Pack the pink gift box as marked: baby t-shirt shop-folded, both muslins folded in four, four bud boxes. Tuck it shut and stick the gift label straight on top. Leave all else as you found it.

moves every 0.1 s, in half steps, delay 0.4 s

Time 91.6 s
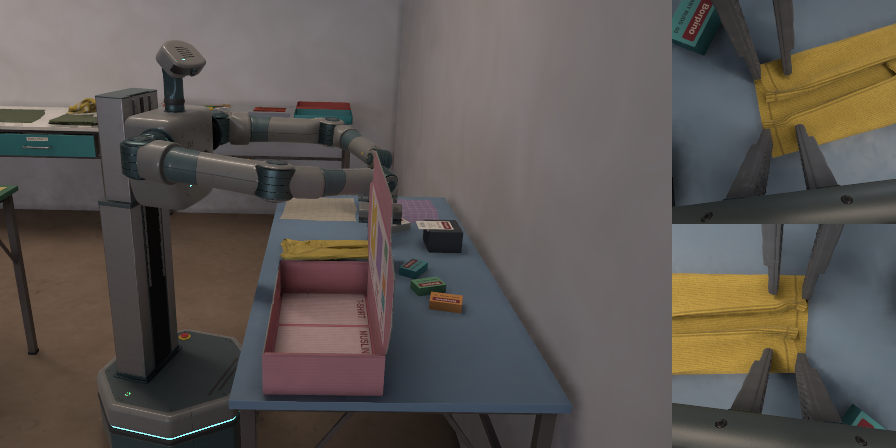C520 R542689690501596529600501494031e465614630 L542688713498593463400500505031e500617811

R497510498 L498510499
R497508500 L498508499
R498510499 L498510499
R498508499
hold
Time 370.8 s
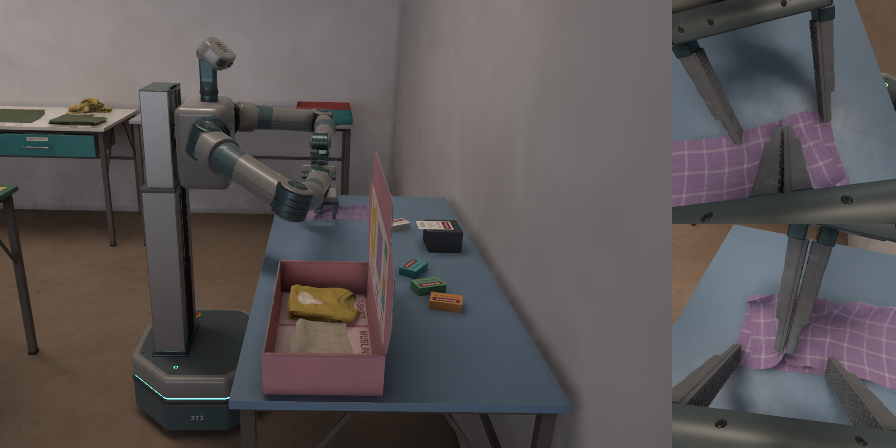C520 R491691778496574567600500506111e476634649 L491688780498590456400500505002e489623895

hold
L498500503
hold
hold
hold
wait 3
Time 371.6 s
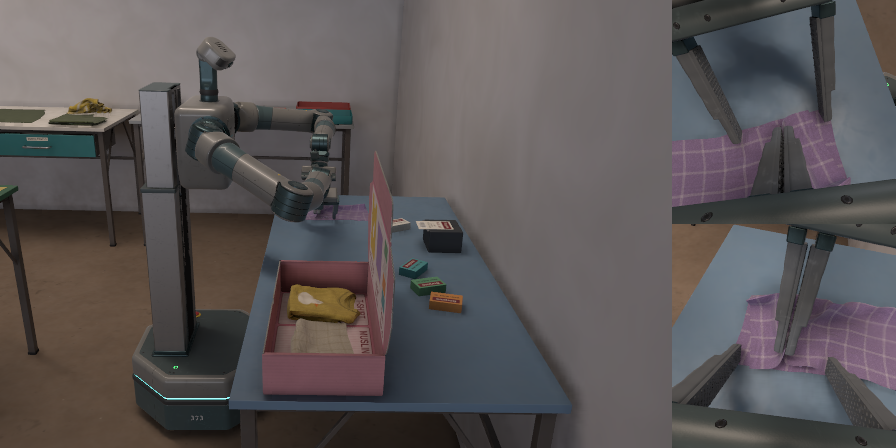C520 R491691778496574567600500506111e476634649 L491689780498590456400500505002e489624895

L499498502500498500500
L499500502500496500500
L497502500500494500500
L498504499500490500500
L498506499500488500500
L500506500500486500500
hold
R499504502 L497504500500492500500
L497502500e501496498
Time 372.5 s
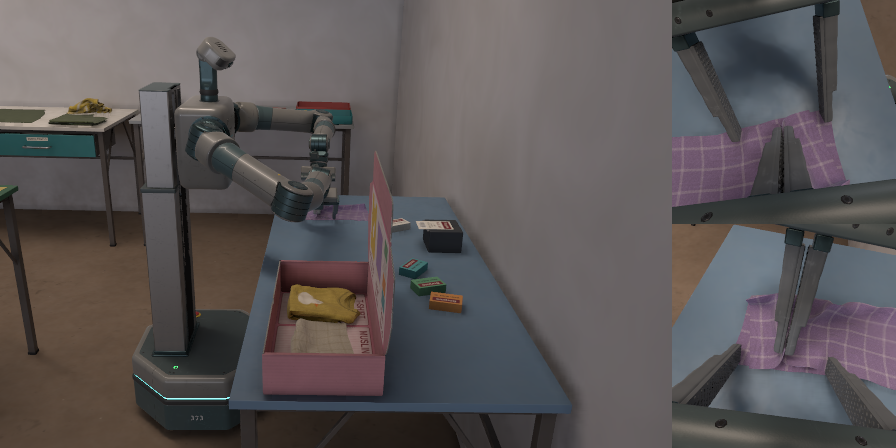C520 R491691778496574567600500506111e476634649 L491690780500590456400500501002e488624895

hold
R497502500
hold
hold
hold
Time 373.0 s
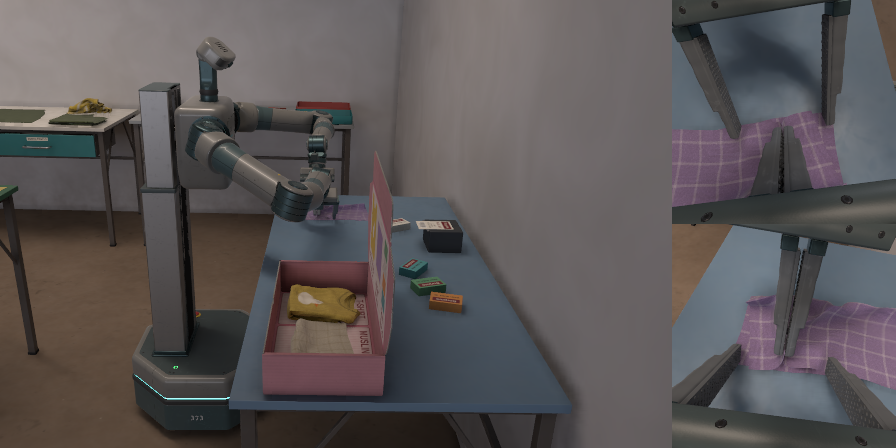C520 R491691778496574567600500506111e476634649 L491691780502590456400500494002e488625895

hold
L499500502
L499502502
hold
hold
L497500500500500500510
R499504502 L500500500
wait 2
R497502500
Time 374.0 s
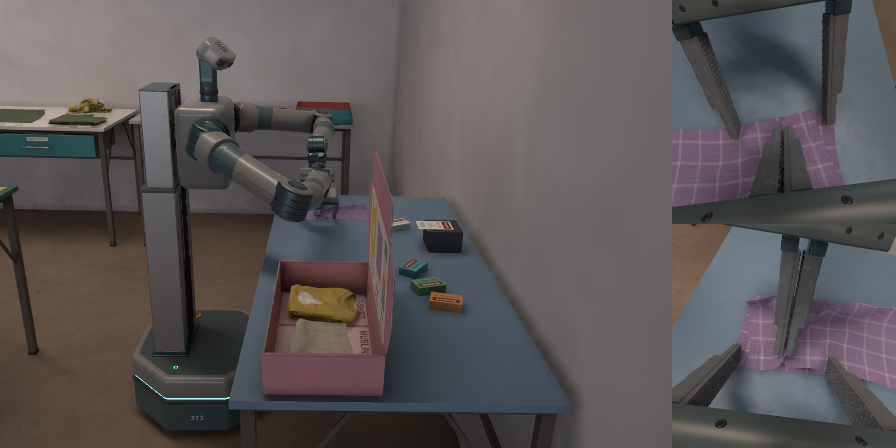C520 R491691778496574567600500506111e476634649 L491691780502590456400500494002e488625895

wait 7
R499504502
hold
hold
R497502500
hold
hold
hold
hold
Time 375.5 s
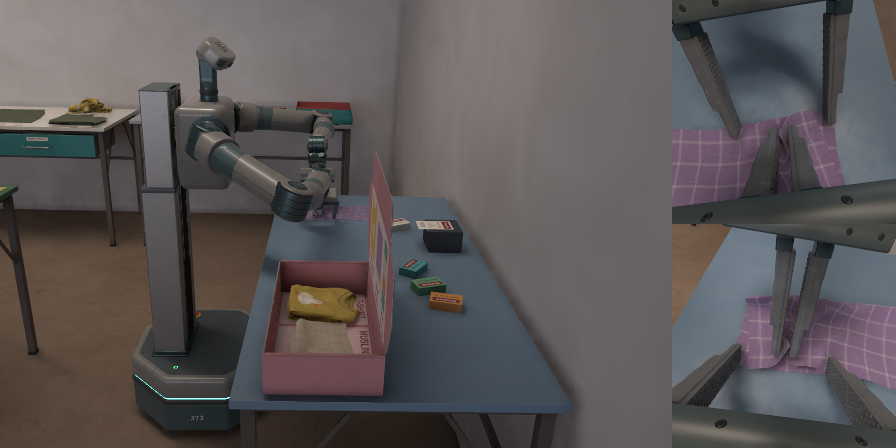C520 R491691778496574567600500506111e476634650 L491691780502590456400500494012e488625895

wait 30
L497498500500500500506
L499498502
hold
hold
L500498500500500500506
hold
L500500500500500500506
L500502500
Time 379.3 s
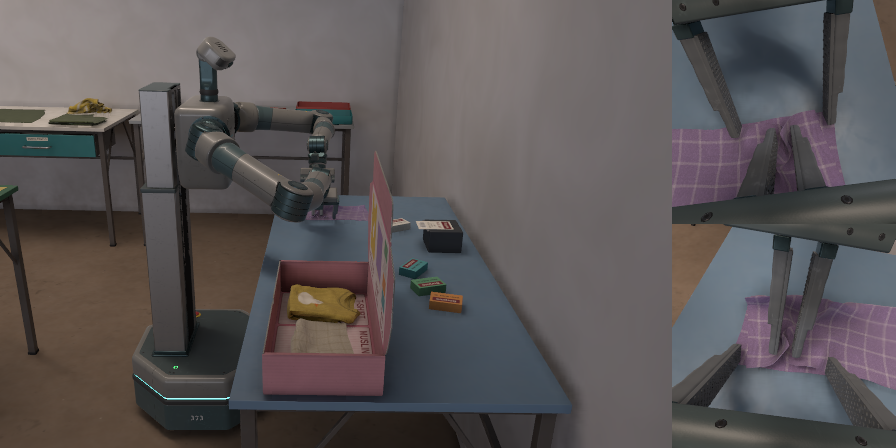C520 R491691778496574567600500506111e476634649 L491691780502590456400500494018e488625895

L500504500500500500506
L500504500
L502504501500500500506
L502504501
L502504501500500500506
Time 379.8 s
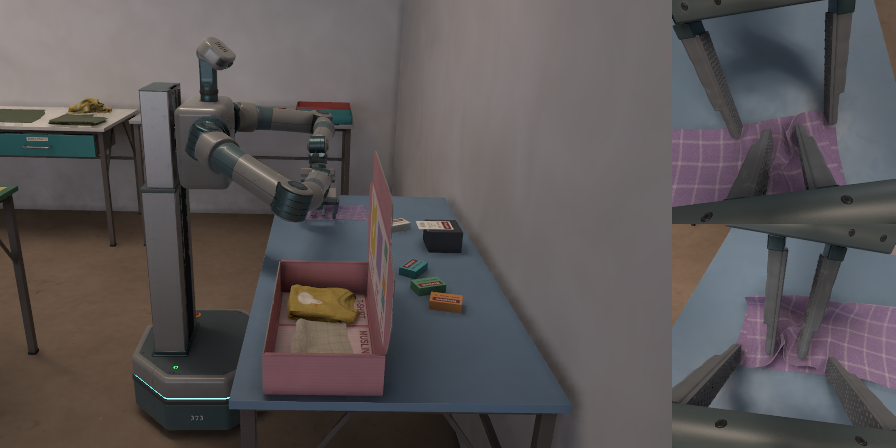C520 R491691778496574567600500506111e476634649 L491691780502590456400500494036e488625894

R499504502
L502504501500500500506
L502502501
L502502501500498500507
hold
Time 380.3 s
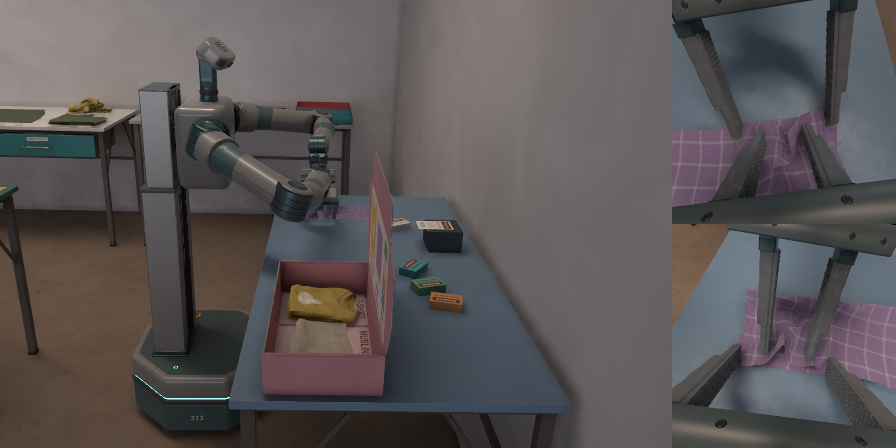C520 R491691778496574567600500506111e476634649 L492692780502590456400500494048e488625894

R497502500 L502502501500500500506
hold
L503504502
hold
L500502503
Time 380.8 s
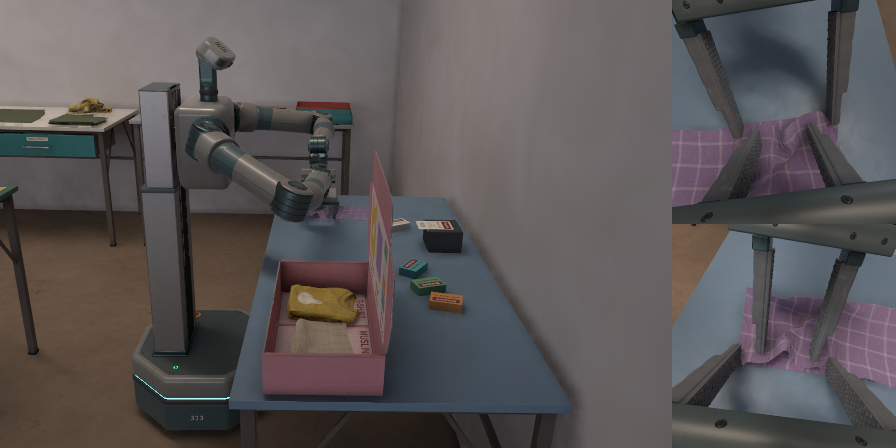C520 R491691778496574567600500506111e476635650 L492692780503590456400500494066e488625895

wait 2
R498498496497500500500 L499496504
R499492489496500499500 L499488507503498500500
R497478478493500499500 L502470514
R499464469490500500497 L504454521503498500497
R502452468483502499496 L507442533503502500500
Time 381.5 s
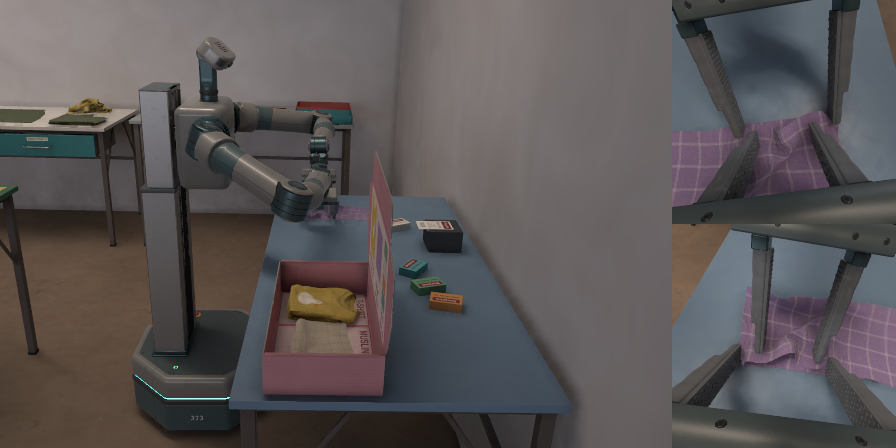C520 R491691778496574567600500506111e476635649 L492692780502590455400500495066e488625895

R508446473477506500500 L510442549503506500500
R515448481474512500500 L516446561506512499500
R521452486472516501500 L522456570507516501500
R523456490470520500500 L528462572508520499500
R521462493469522501494e551436552 L532470573510522500500e476468537
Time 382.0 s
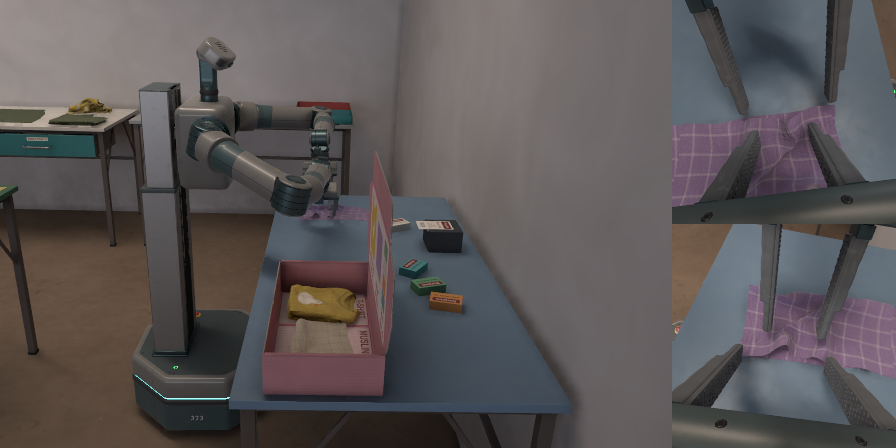C520 R492686772497578562600500505107e475630648 L493684784503590457400500494063e487621897

R512470497472526501500 L534474570510526500500e482472527
R504478501475530503496 L537480564511532499497
R494484505478536503500 L541484555512536497500
R487488510480538502495 L543490546515538497500
R482490514482538504500 L545492540515538497500
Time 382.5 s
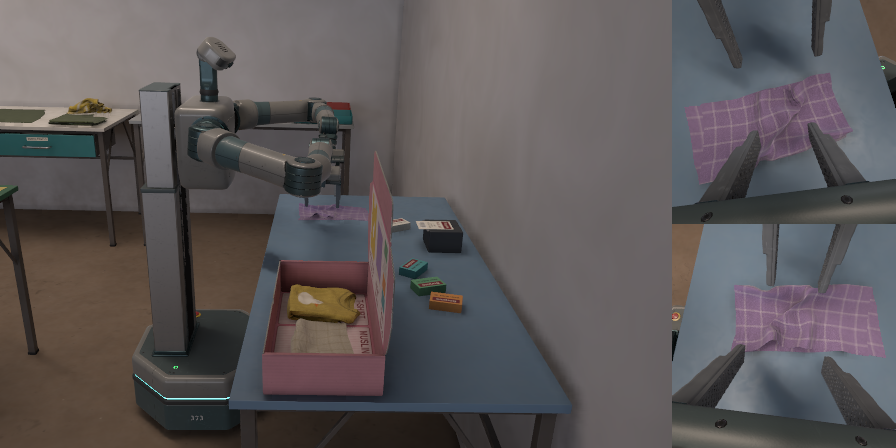C520 R496676770503589545600501492101e483618654 L499676798498593462400500507063e482613906

R479492517484540505496 L546492538515540494497
R475494519485540506500 L547492534513540493500
R473494522485540506496 L547492531513540493500
R473494525487540507500 L546494526513540493500
R471496528488540509495 L546496523511540493496
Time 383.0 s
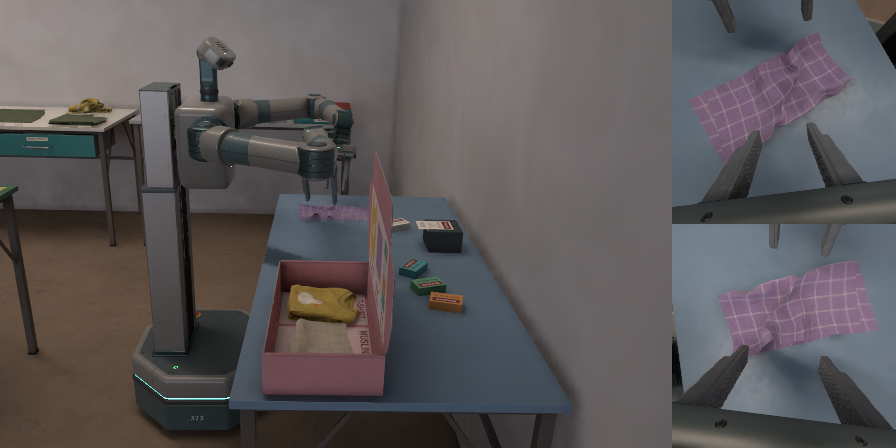C520 R495674771510595529595500467088e492609666 L508674809490596472405500532057e481609907

R471496531489540507500 L543498516509540492500
R469498534489542507496e529482580 L541498512509540492500e521486466
R469500537491542508500e526484581 L538498507509542492500e520488465
R469500540493542509496 L538500504509542492497
R470502542494542508500 L536502500507542491500
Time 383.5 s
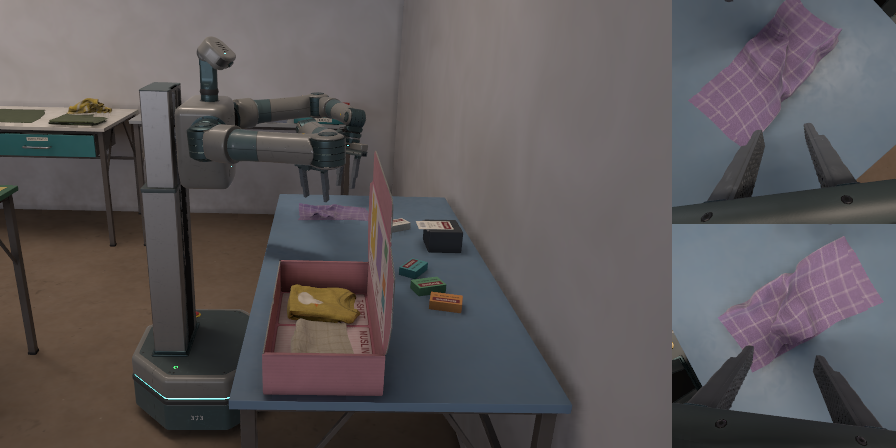C520 R489673776511598517581501442079e499605681 L518673815488598484419500558053e485607902

R470502545494542508496 L534504496507542491500
R470504548494542508500 L532504492506542489500
R474504550495542506495 L530504488505542491496
R475506552497542508500 L527504485505542491500
R477506553497542508492 L525506484505542491497
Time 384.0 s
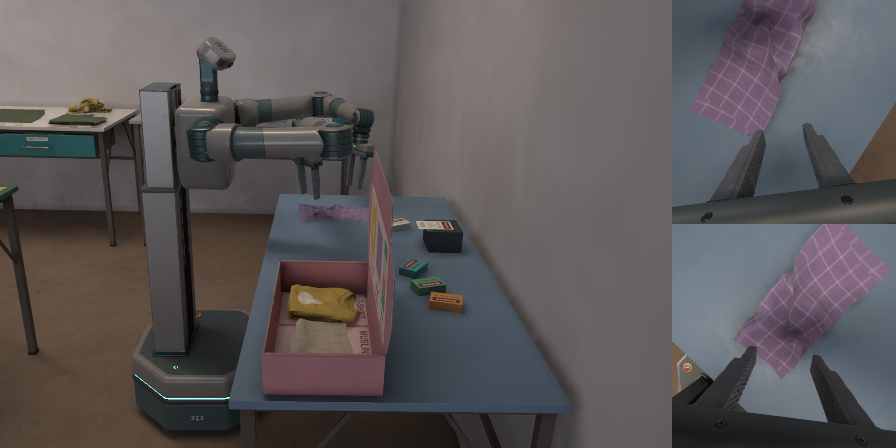C520 R483673784509599507560500420067e505602698 L526673816490599492440500580050e489605895

R481508554498542509500 L520508480503542490500
R482510552498540509490 L517510478502540491496
R486510550499538507500 L513510477502538491500
R490510545501534506492 L510510477502534491497
R493510535499526504500 L506510482502526494500
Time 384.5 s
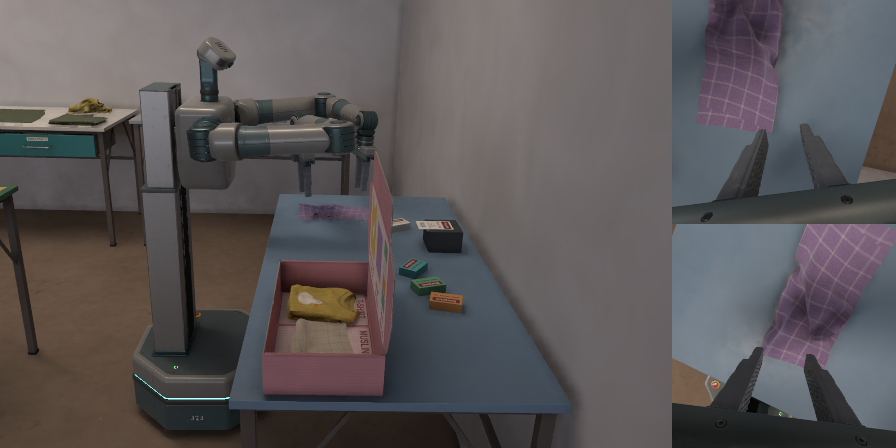C520 R479674795505600501533500406054e507602714 L532674814495600498466500594043e492605889

R494510524500518503500 L503508487501518496500
hold
L498502496
L497500498500502500500
R498500499
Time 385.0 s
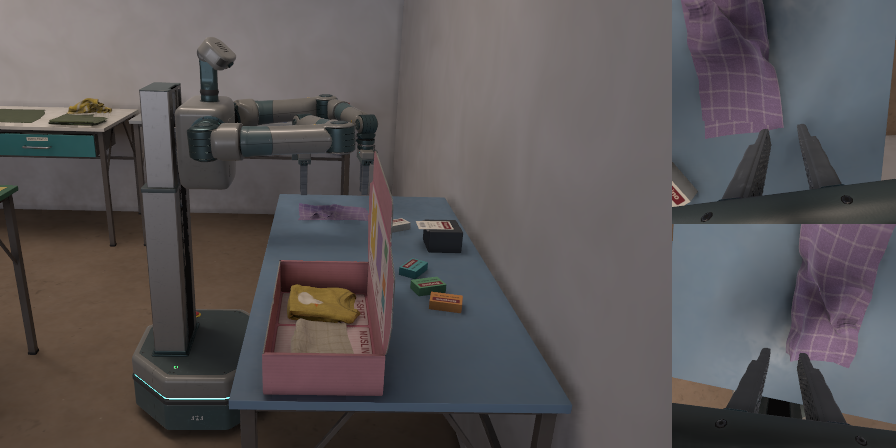C520 R477677804500600500509500400036e508605726 L535677810500600500490500600036e494606885

hold
hold
hold
hold
L498496496
hold
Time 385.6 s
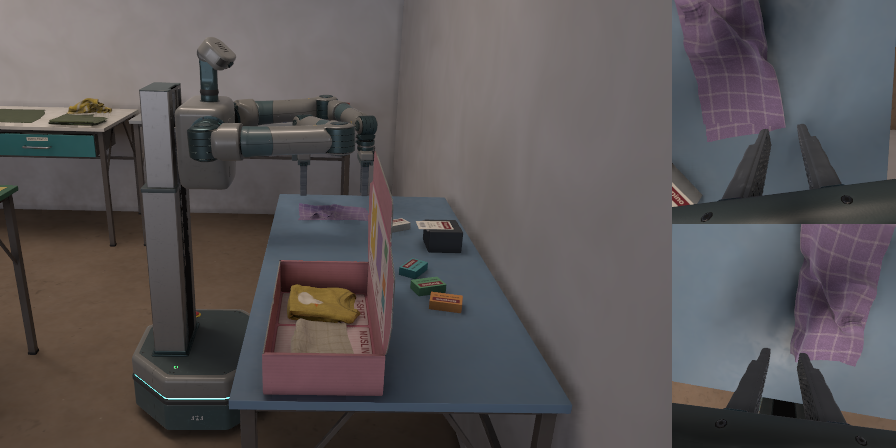C520 R476678806500600500507500400036e508606727 L535678809501600500493500600036e494607884

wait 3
R498500496 L497502498
R499502494 L495506496
R500506487 L492514494
R501510483 L489520491500500500503
R502516478 L487528490
R502522478 L487534490
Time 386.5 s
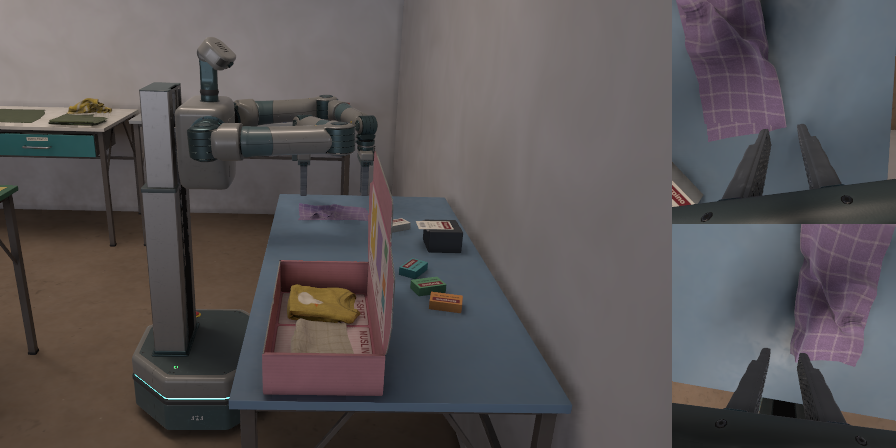C520 R476678806500600500507500400036e508606727 L535678809501600500493500600036e494606884

R502530484 L491538493
R500536490 L494538495
R499540494 L495536496
R500540497e500526497 L497532498
R498538499e499524502 L498526499
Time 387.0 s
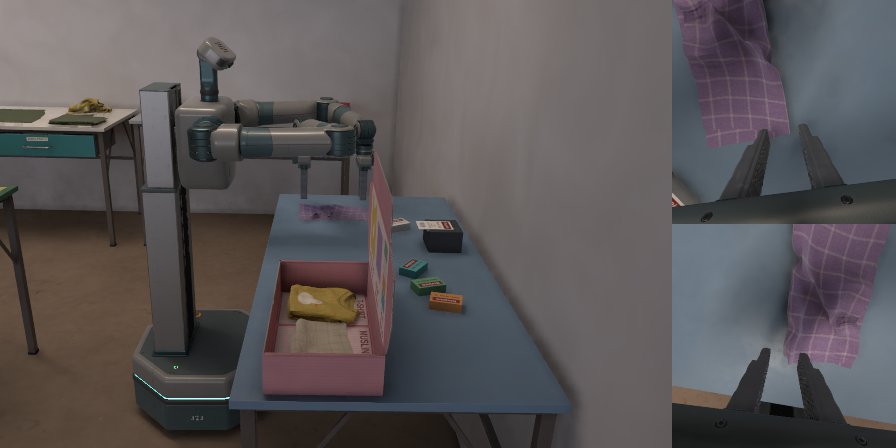C520 R477680802500600500507500400036e508608724 L533682808500600500493500600039e495609884

R497532500e500518500 L498520499
R497524500 L498516499e500504500
R498516499 L498510499e500502500
Le500500497
hold
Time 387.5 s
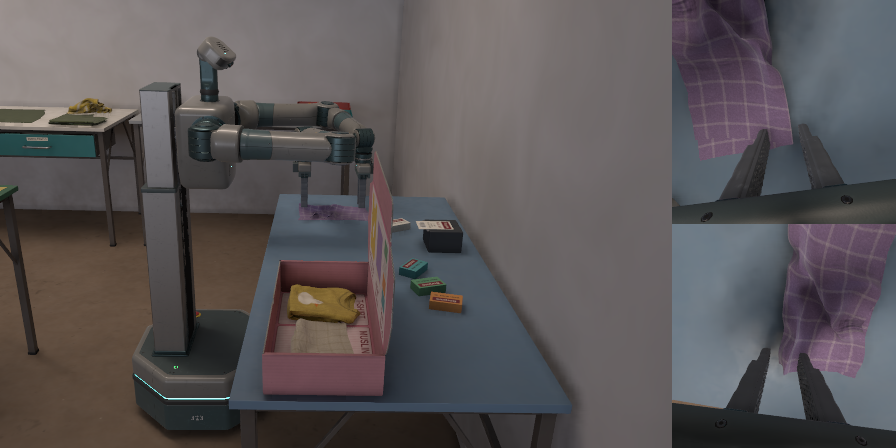C520 R477688801500600500507500400036e508613723 L533690807500600500493500600039e495613883

R498500499
hold
hold
hold
hold
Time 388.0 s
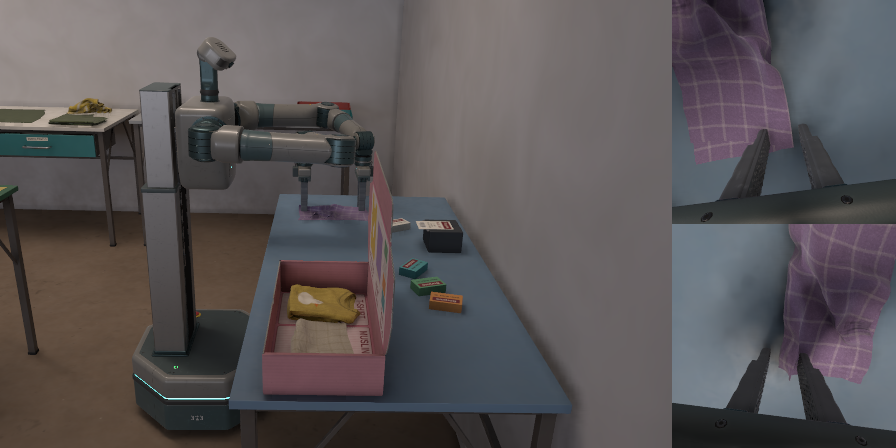C520 R477692801500600500507500400036e508614723 L533692807500600499493501600039e495614883

R498500499 L497500500
R498502499 L497502500
R498504499 L497506500
R498504499 L498506499
R498504499 L498506499
R498506499 L498506499
hold
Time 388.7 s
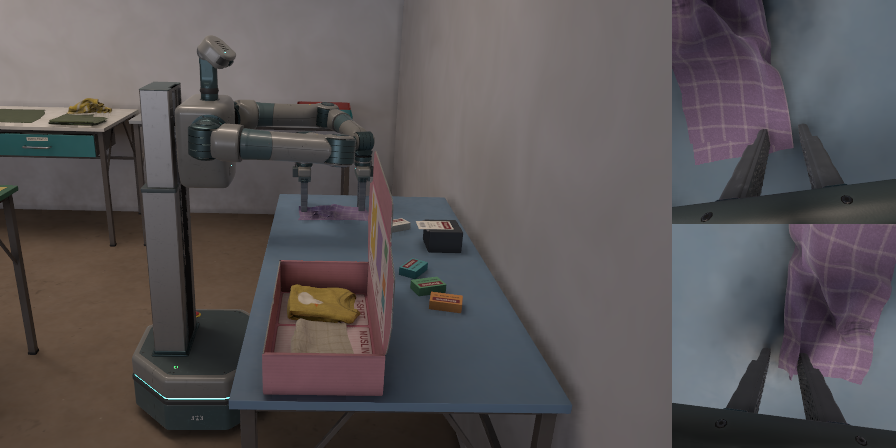C520 R477693801500600500507500400036e508614723 L533692807500600500493500600039e495614883

R498504499500500500496 L498504499500500500494
hold
R498502499
hold
R497502500502500501494 L497504500502500501494
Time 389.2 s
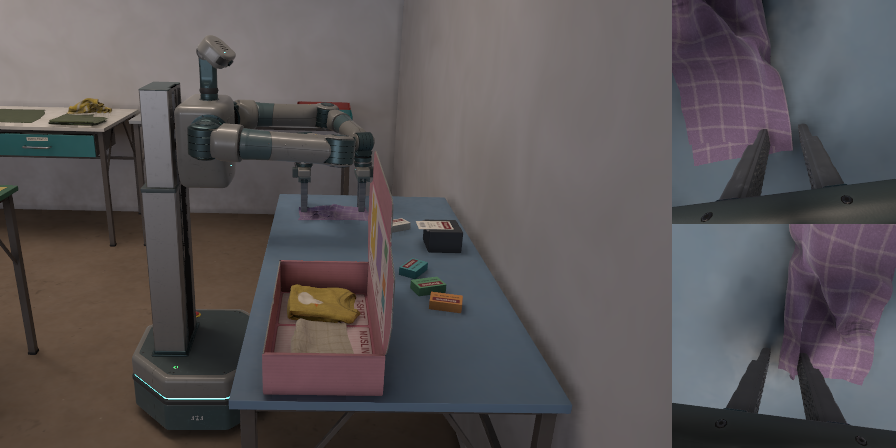C520 R477693801500600500507500400036e508615723 L533693807501600499493501600039e495615883

hold
R497502500502500501494 L497504500503500500492
hold
L498504503
hold
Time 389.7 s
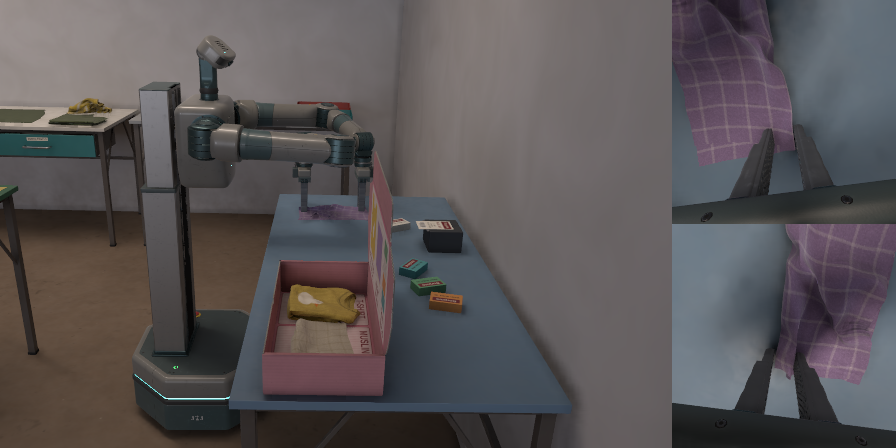C520 R477693801499600500507500400027e508615723 L533693807501600499493501600027e495615883

R497502500501500498492 L498504503500500500494
hold
R498504499500500500494 L497504500502500501495
hold
R498502499500500500493 L497504500502500501495
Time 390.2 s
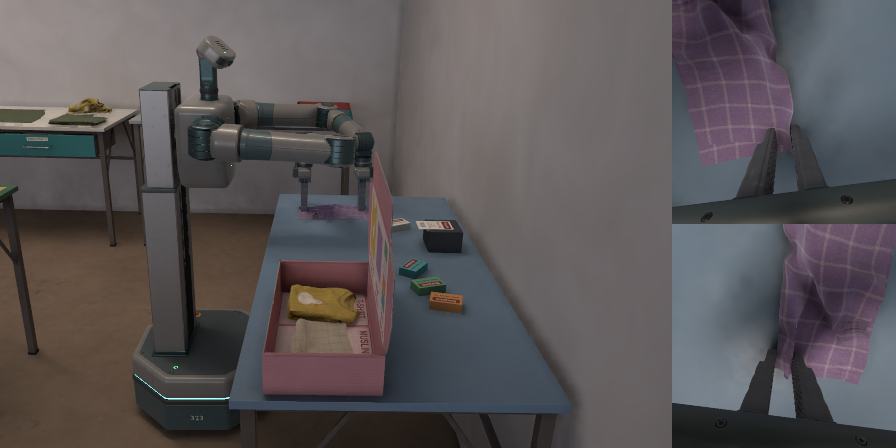C520 R477693801499600500507500400015e508615723 L533693807501600499494501600014e495615883

R498502499500500500493 L497504500500500500495
R498502499500500500494
R498502499500500500494
R498502499500500500494
hold
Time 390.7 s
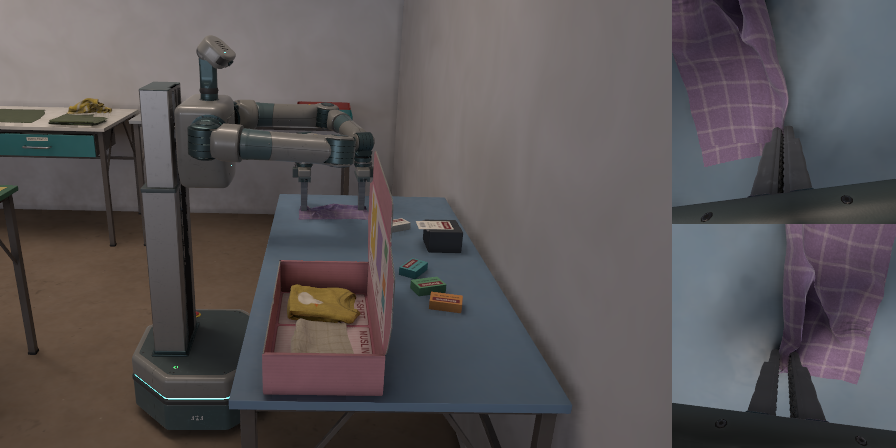C520 R477693801499600500507500400012e508615723 L533693807501600499493501600002e495615883

L497502500
hold
L497504500
hold
hold
hold
hold
hold
R498504499
hold
R498502499
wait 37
R498500499 L498500499
R498496499 L498494499502500501500
R497486498501500498500 L498484499
R496476499 L498474499503500502500
R496468499501502498500 L500462497
R496462499 L501458496
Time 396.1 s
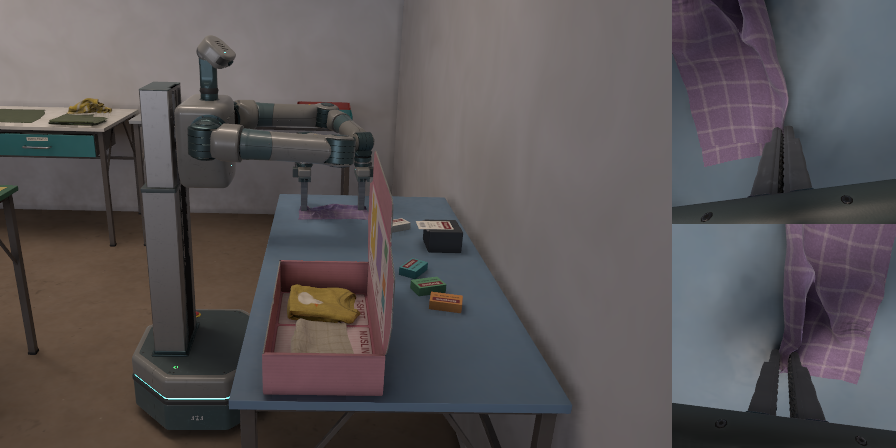C520 R477693801499600500507500400011e508615723 L533693807501600499494501600002e495615883

R498460496 L502454494
R499458494 L501454493
R498460493 L503452490
R496460492 L501454488
R497460490 L500454487
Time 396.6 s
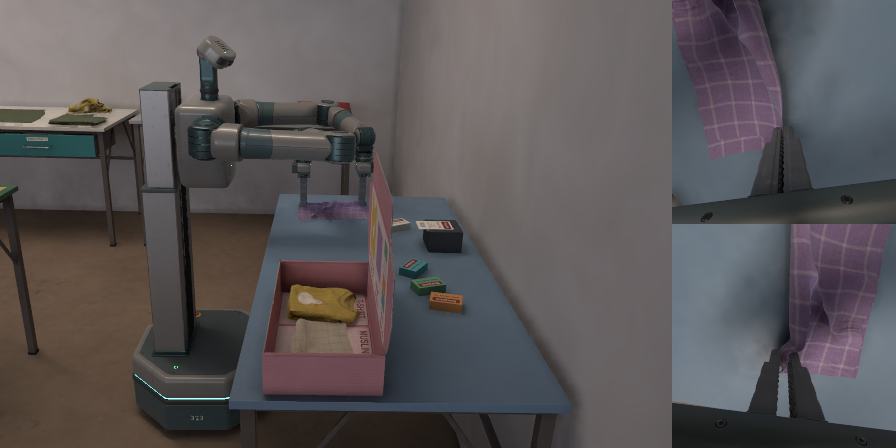C520 R477688801500600500506500400011e508612723 L533687807500600501494499600002e495612882

R496460489 L500456487
R495460486 L501456486
R495460486 L501456483
R497460485 L502456481
R498462483 L500456480
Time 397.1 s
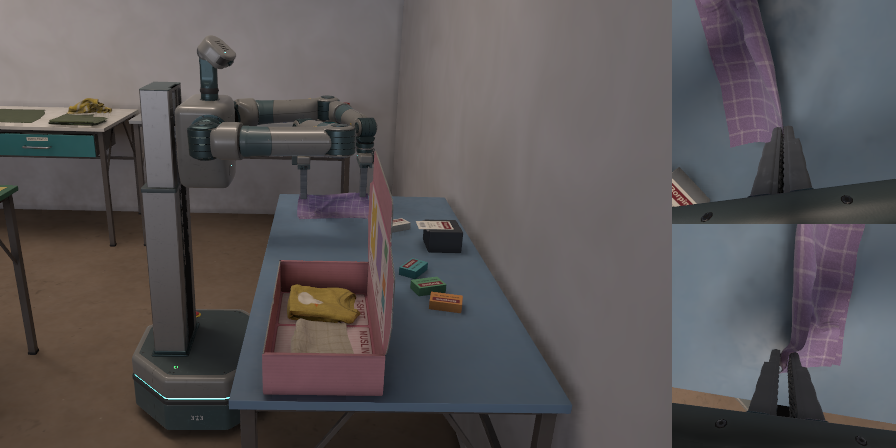C520 R477679800500600500506500400011e508606722 L534678805500600501494499600002e496607881

R498462480 L502458478
R499462479 L503460477
R498462476 L502460474
R501464473 L502462471
R500466470 L502464468
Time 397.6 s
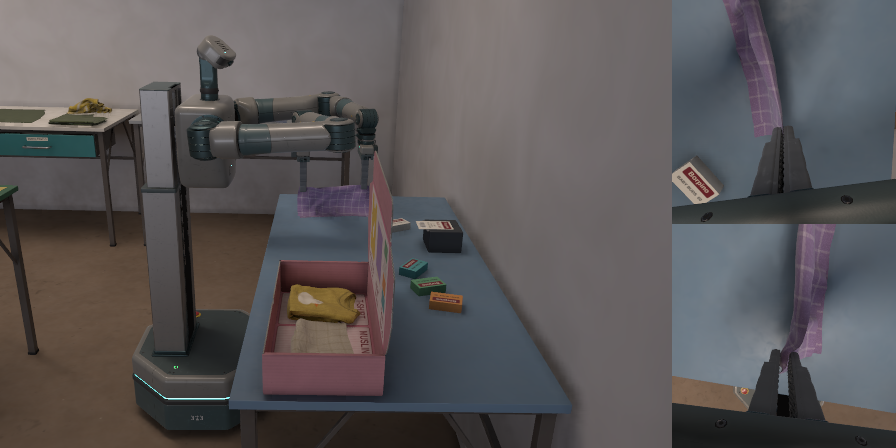C520 R477672797500600500506500400011e508601719 L534669801500600501494499600002e497602878

R502468468 L503466467
R501468466 L504468465
R503470467 L503470464
R503472467 L503474467
R502476471 L500478470
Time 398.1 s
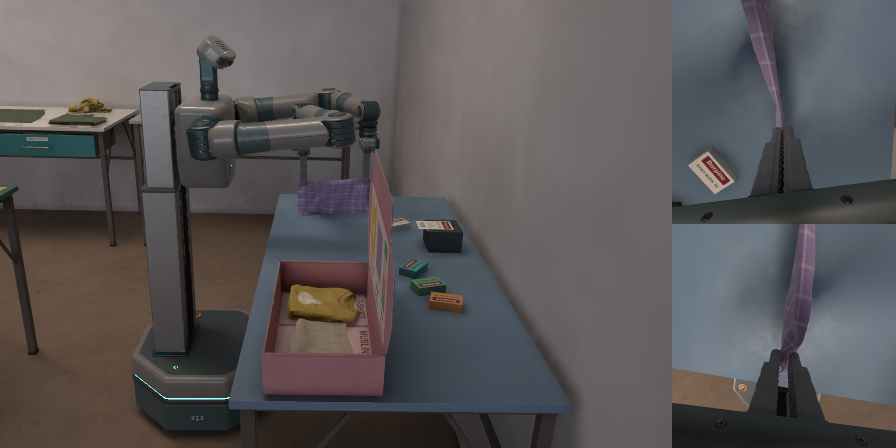C520 R477664792500600500506500400011e507596713 L535662796500600501493499600002e498598872

R500482477 L502482478
R499488484 L499486484
R499492492
hold
hold
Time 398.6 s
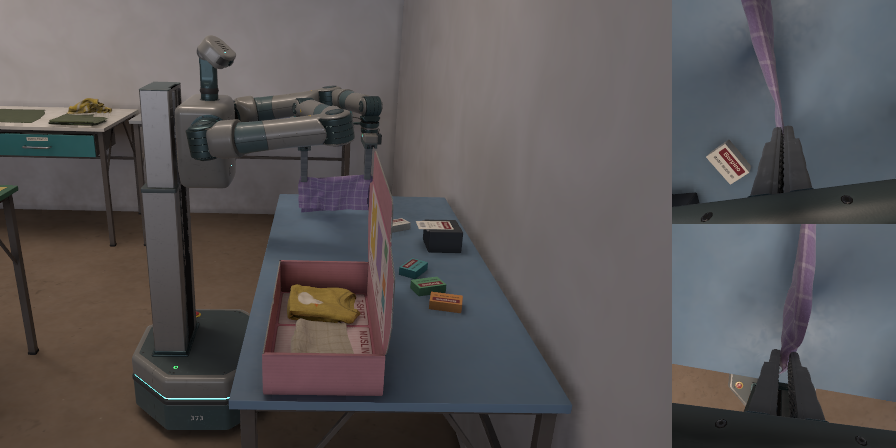C520 R478659785500600501506501400011e505593706 L536656789500600501493499600002e499595866

hold
hold
hold
hold
hold
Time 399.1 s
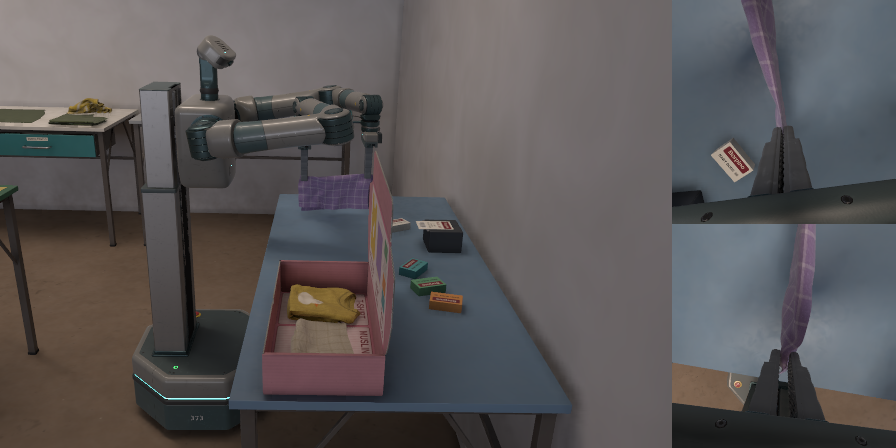C520 R478658784500600500506500400011e505592704 L537655788500600501494499600002e500594864

hold
hold
hold
hold
hold
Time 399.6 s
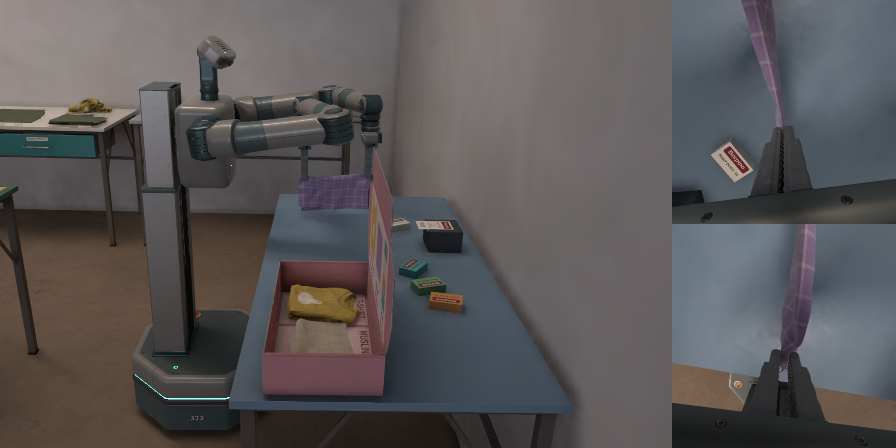C520 R478658784500600500506500400011e505592704 L537655788500600501494499600002e500594864

hold
hold
hold
hold
hold
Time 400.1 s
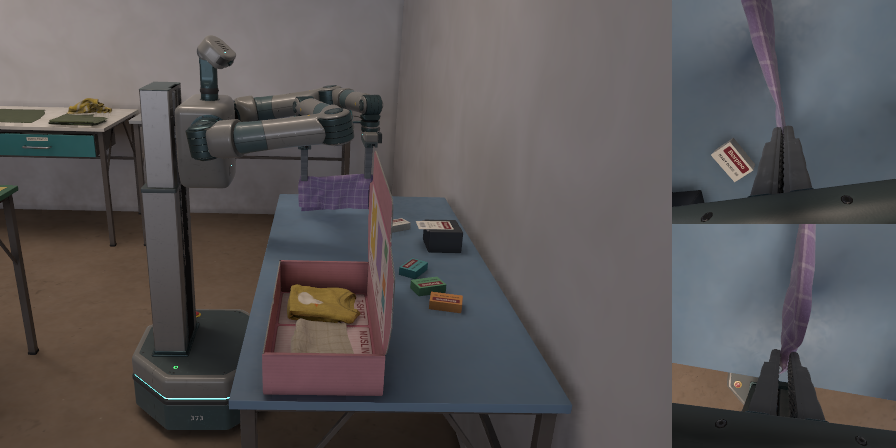C520 R478658784500600500506500400011e505592704 L537655788500600501494499600002e500594864

hold
hold
hold
hold
hold
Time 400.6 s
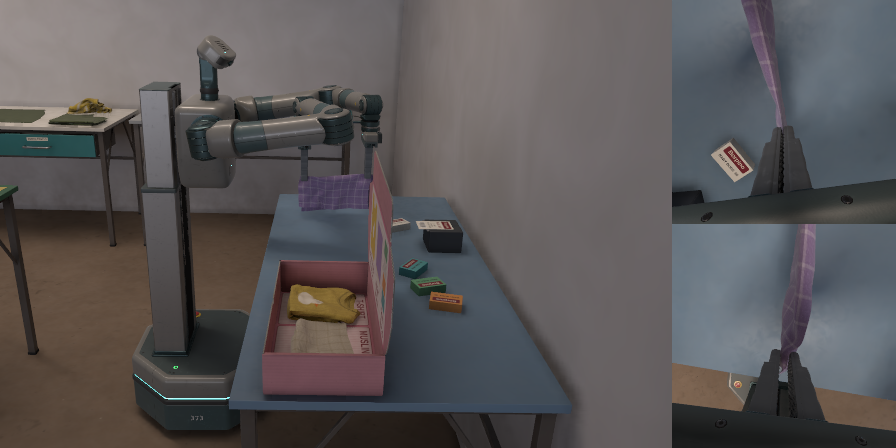C520 R478658784500600500506500400011e505592704 L537655788500600501494499600002e500594864

R498500496 L500498497
R499500492498500499500 L501498493497500500500
R501498483496500499500 L502500484496500499500
R504498475491500498500 L504500475491500498500
R506498466488500499500 L505500468488500499500
R507500462486500499500e496488489 L507500462486500499500
R507500458484500501500 L507500458486500499500
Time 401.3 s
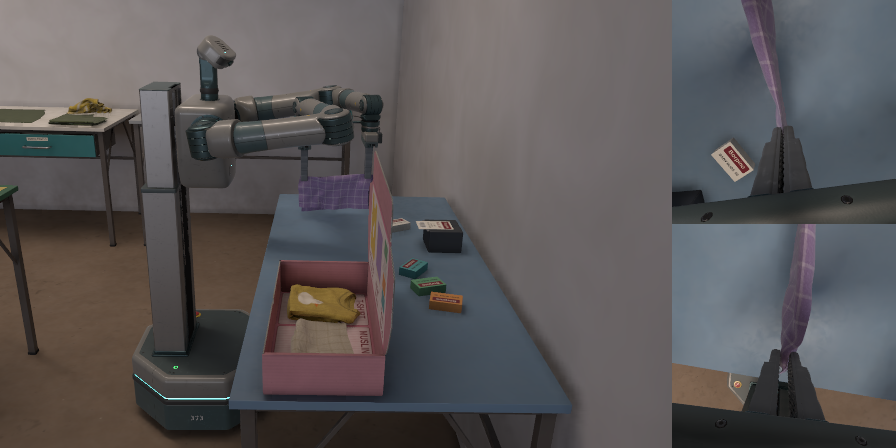C520 R478658783500600500506500400011e505592703 L537655787500600500494500600002e500594863

R506502456483500499500 L507502455483500499500
R504502455483500499500 L507502455481500498500
R504504455481500498500 L504504455481500498500
R503506457480500500500 L503504457481500498500
R503510457478500498500 L502508458478500498500
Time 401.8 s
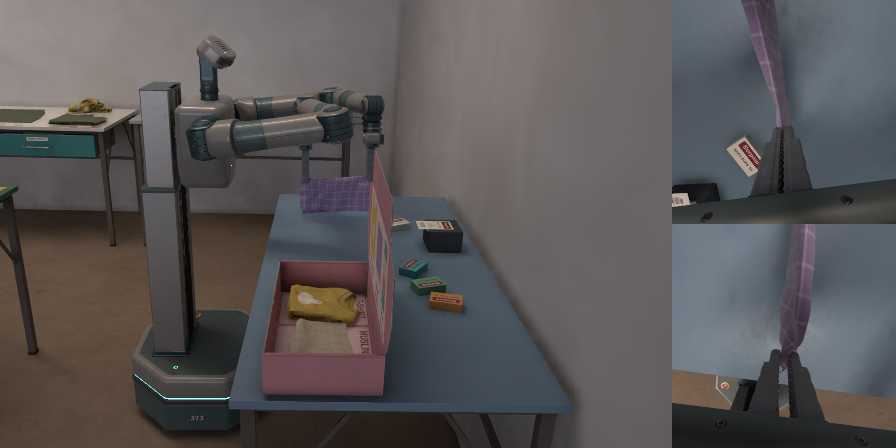C520 R480658777501600492506492400011e504590701 L538656781500600493494507600002e500596862

R501514460478500498500 L501514460478500498500
R500520464478500498500e499486517 L501520466478500498500e503534512
R500524474478500498500e501478528 L500526474478500498500
R499528482478500498500e502478540 L499530484477500497500
R498530496480500497500e508494549 L498532496478500498500
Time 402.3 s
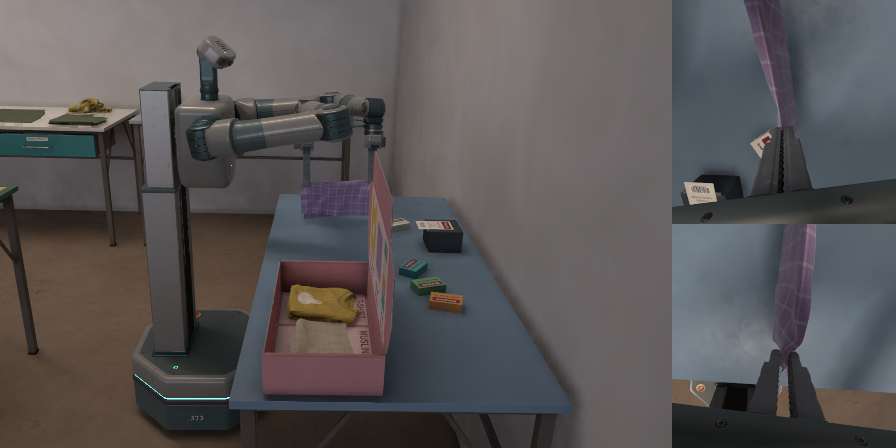C520 R481659768501598479506479402011e504588701 L540657772501598480494520598002e501600861

R498530506481498498500e510508556 L498532506481500498500
R497530513484498498500e509506557 L497530513484500498500
R498528516486500499500e506500558 L495530519486500499500
R495526519488500499500e502492560 L496528522486500499500
R495524519488500499500e499490563 L497528523487500500500
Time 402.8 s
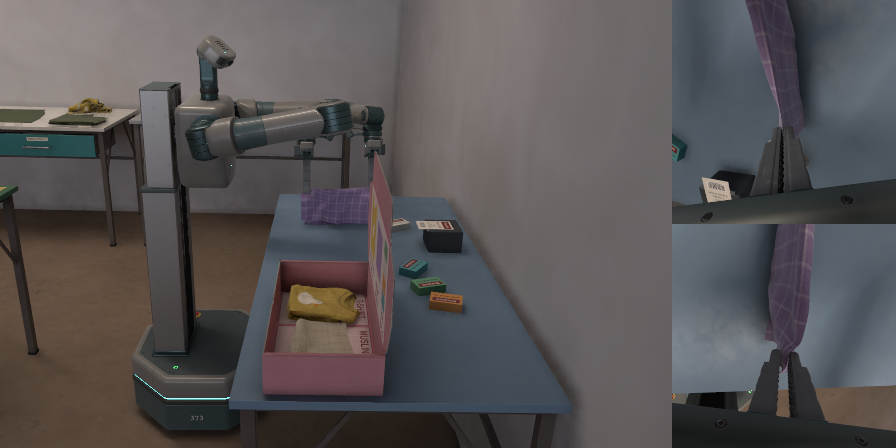C520 R481665762502593464505464407011e504585707 L540662767502594465494535593002e500608866

R497524520488500499500 L497528523487500500500
R498524522488500499500 L497526523488500499500
R497524523490500500500 L496526525490500500500
R496522525491500498500 L498524526490500500500
R496522525491500498500 L496524528490500500500
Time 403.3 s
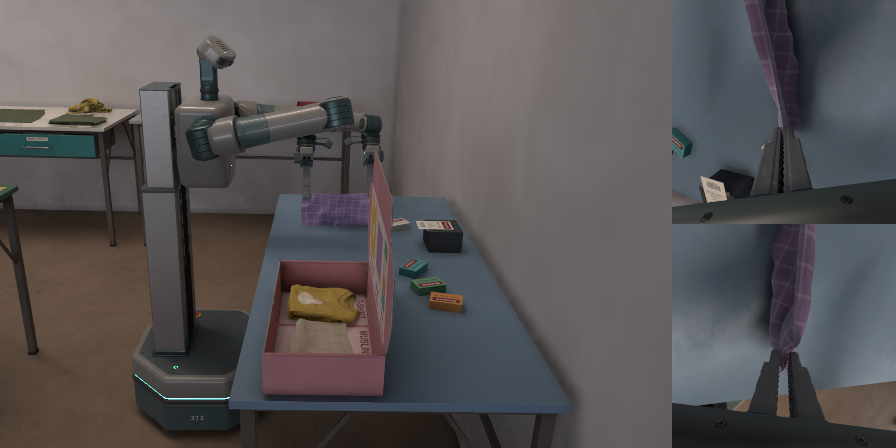C520 R481671766503589455505455411011e505584720 L540669770503589455494545589002e498617875

R496520528491500498500 L496522528490500500500
R496520528493500499500 L495522526491500498500
R498520526493500499500 L496522528491500498500
R496520525493500499500e492506552 L496522528491500498500
R496520525491500498500e487490563 L496522528490500500500
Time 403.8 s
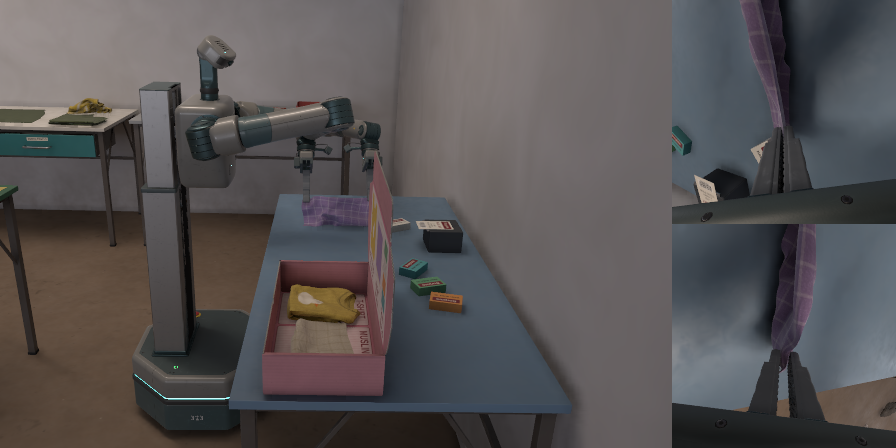C520 R481676771504585448505448415011e505587732 L540675776503585448494552585002e494624883

R498520526491500498500e486490560 L496520528490500500500
R496520528493500499500 L495522529492500501500
R498520526493500499500 L496522528493500499500
R496520525493500499500 L496522528493500499500
R496520525493500499500 L496520528491500498500
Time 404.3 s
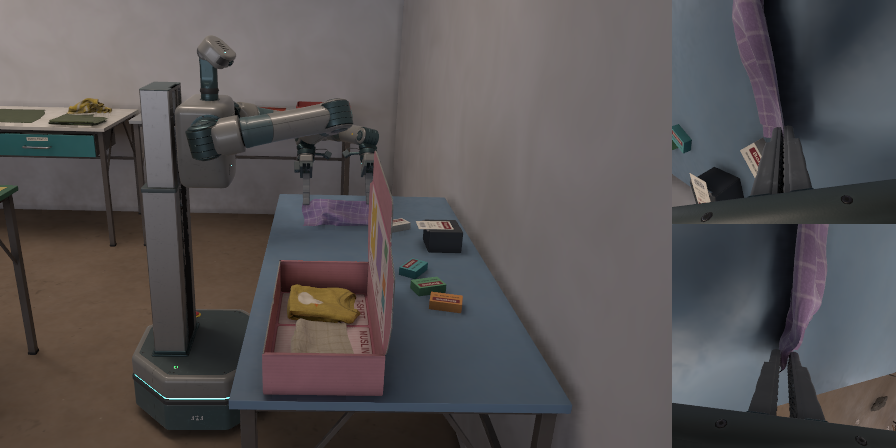C520 R481680776504582442505442418011e504589743 L539680781503582442495558582002e489629891

R496518528493500499500 L497520530491500498500
R497516530493500499500 L497520530491498498500
R497516530493498499500 L497518530493500499500
R495516529493498499500 L495518532493500499500
R497514530493500499500 L495514532493500499500
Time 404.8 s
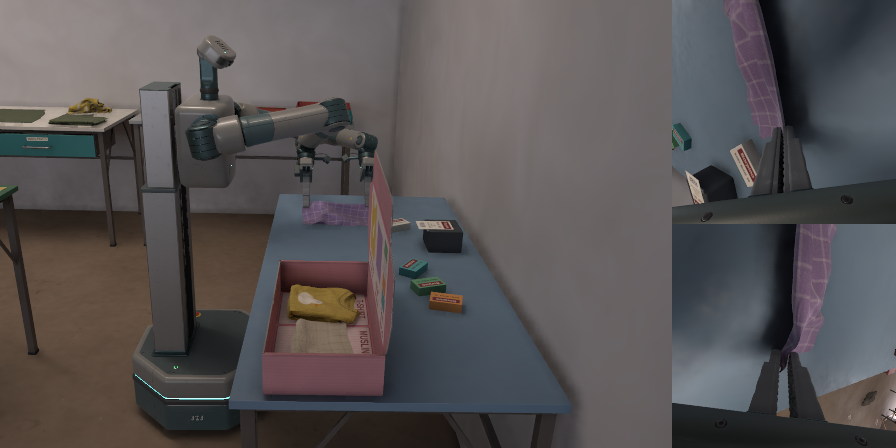C520 R480685782504578438504437422011e502592754 L539684788503578438495562578002e485635897

R497512530494500498500 L497512530
R496510528496500499500 L496510528496500499500
R495506519 L497506520497500500500
R497504510498500499500 L497506513497500500500
R498502506498500499500
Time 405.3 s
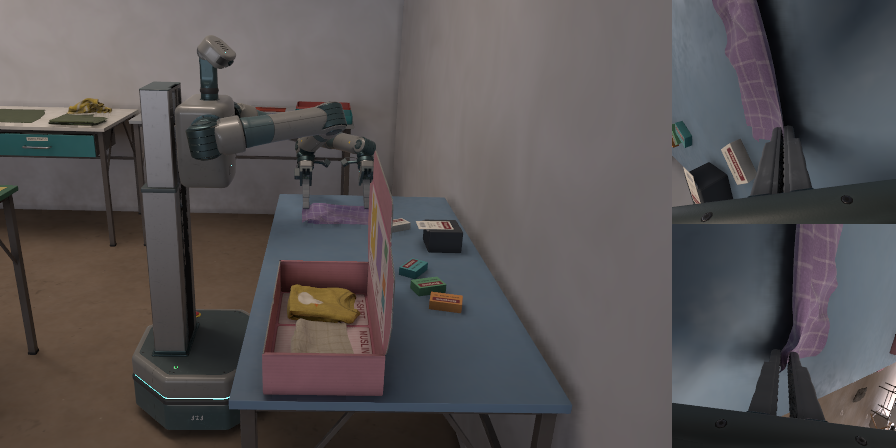C520 R480688788504574433505433426011e499596763 L538689795504574433495567574002e479639903

L499500502
hold
hold
hold
hold
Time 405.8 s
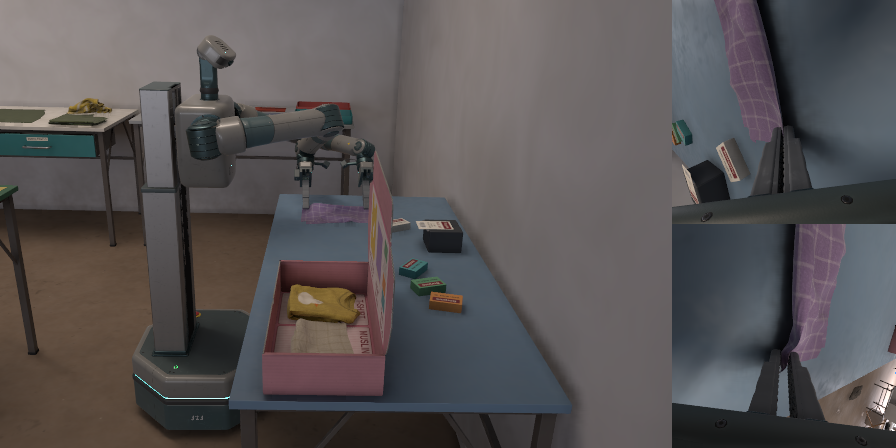C520 R479690793505572431504431428011e497599768 L538690799504572431495569572002e476641906

hold
hold
R500498497 L498496496
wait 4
R498496499500500500510 L498496499500500500510
R497494500500500500511 L499494502500500500520
R497492508 L498492509
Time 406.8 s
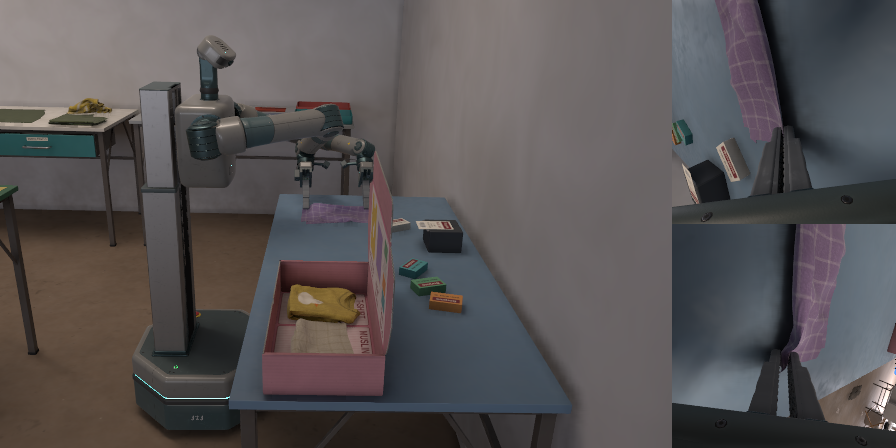C520 R480690793505572431504431428011e497599768 L538690799504572431495569572002e476641906

R495496519 L497496520
R497496530 L497496530
R496496535 L496496535
R496496538 L495494536
R496494538504500501500 L495494536503500500500
R496490535510500500500 L495490532510500500500
